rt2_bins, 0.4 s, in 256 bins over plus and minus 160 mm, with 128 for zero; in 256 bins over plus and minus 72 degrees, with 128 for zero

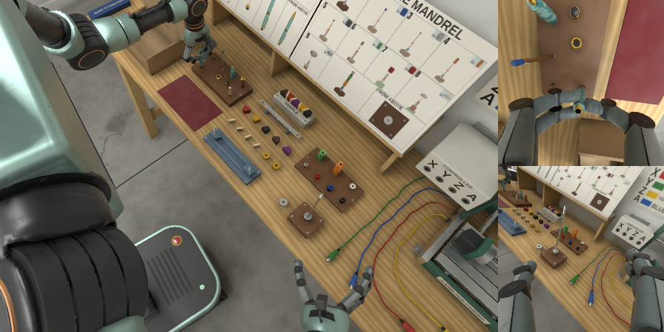R 408 -351 194, 75 55 -36, 66 -65 38, 126, tips 0 -75 146, 12 74 147, -12 74 147. L 506 425 69, 5 6 -100, -98 -21 -6, 5, tips 0 12 129, 12 -10 130, -12 -10 130. Base. Camera 170 -336 927, 27 35 -90, 84 -54 4

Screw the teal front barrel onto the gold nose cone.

0 128 128 128 128 128 128 0 128 128 128 128 128 128 128 128 128 128 129 130 127 130 76 255 128 128 128 128 128 128 128 128 128 128 128 128
